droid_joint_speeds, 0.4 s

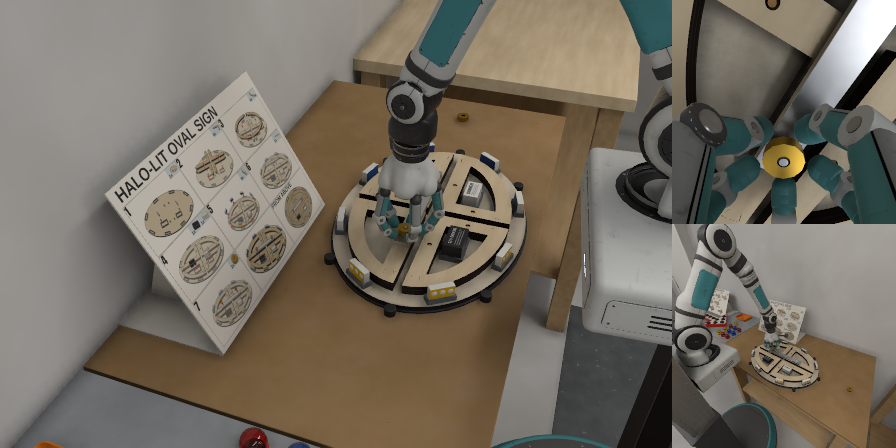R joints 16 27 130 0 23 -167, 433 -106 56, 0 0 -100, -87 49 0, 35, tips 0 -25 146, 24 -8 147, 15 21 147, -15 20 147, -24 -8 146. Torso joints 763. Base. Camera 292 849 786, 22 -77 -60, -96 -27 -1

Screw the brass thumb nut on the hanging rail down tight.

[0.00, 0.00, 0.01, -0.02, -0.03, 0.06, 0.86, 0.000, 0.020, 0.002, -0.017, 0.007, 0.000, -0.010, -0.013, 0.001, 0.010, -0.014, 0.000, 0.015, 0.005, 0.000, 0.000, 0.000, 0.000, 0.000]
